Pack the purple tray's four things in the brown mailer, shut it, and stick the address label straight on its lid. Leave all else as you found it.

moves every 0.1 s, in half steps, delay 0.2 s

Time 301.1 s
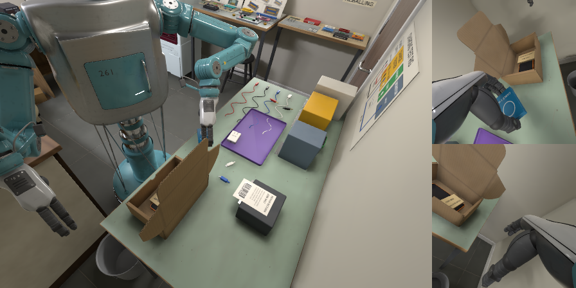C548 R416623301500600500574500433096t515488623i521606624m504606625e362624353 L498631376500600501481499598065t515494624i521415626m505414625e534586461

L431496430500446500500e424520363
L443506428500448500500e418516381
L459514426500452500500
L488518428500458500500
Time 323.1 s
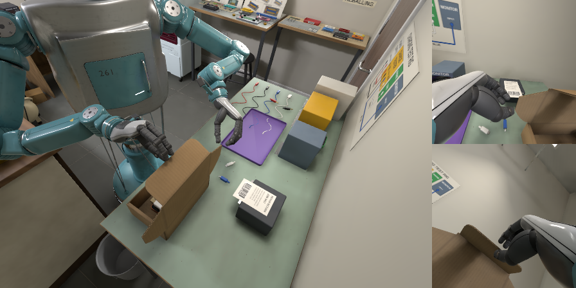C548 R475599329574549454541413473016t516532624i521564626m504563625e360613342 L515619360476565427405500531016t515469624i521438626m504438625e529600470

R454504416547494514500
R451508406552494515500
R452508405552494515500
R458508416548496513500
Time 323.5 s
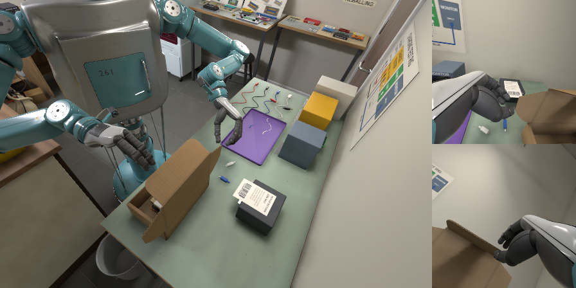C548 R466598318570565471550426454016t516532624i521562626m504562625e349600336 L515619360477565427405500531016t515469624i521438626m504438625e529600470

R464510426544496511500e479416483
R472516433543494509500
R481520438539494507500
R489524445538496506500e524486491
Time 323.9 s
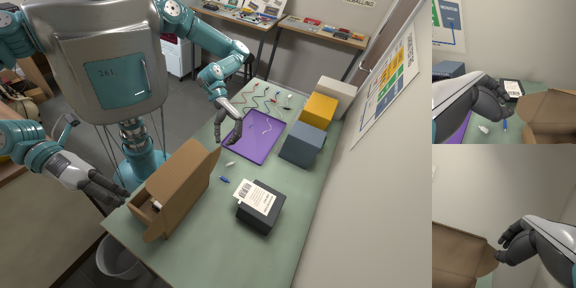C548 R457601301564577499558451434016t516531624i521562626m504562625e341583331 L515619360477565427405500531016t515469624i521438626m504438625e529600470

R498532446541494506500e543522494
R505548445547490504500e572542494
R515550452544488501500
R523546464536492500500
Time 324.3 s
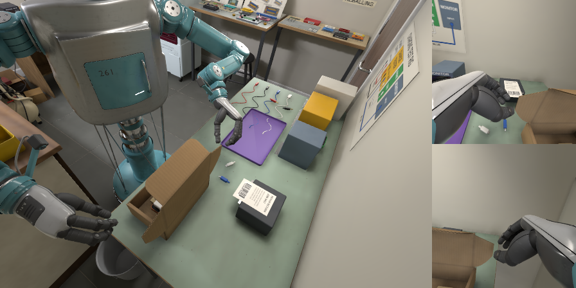C548 R454606288560577524562475426016t516531624i521562626m504562625e346578329 L515620360477565427405500531016t515469624i521438626m504438625e529601470

R528540470528494500500
R534534478518496501500 L500500500
R544528488508500501500
R539520494504502502500
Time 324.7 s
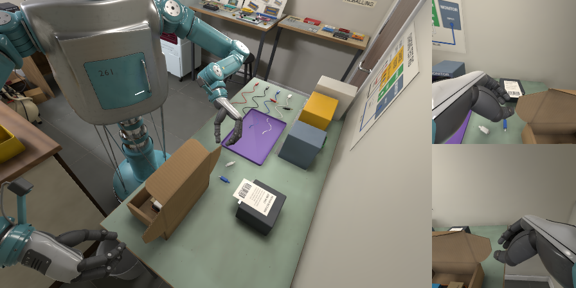C548 R458615281557566549568497426016t516531624i521562626m504562625e367584329 L515619360477565428405500531016t515469624i521438626m504438625e529600470

R520508499
hold
hold
hold
